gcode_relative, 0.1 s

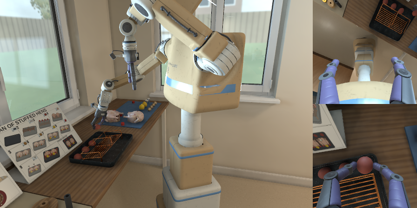R 486 -416 97, 33 -30 -90, -67 -74 0, 37, tips 0 -27 146, 0 27 146. L 284 -20 453, 0 0 -100, 0 -100 0, 126, tips 0 75 146, 0 -74 147. Base. Camera 391 902 659, -22 -92 -32, -97 24 -3

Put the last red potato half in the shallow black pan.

T1 G91 G1 X0.2 Y0.2 Z-15.6 A0.3 B-0.1 C0.0 S22.3
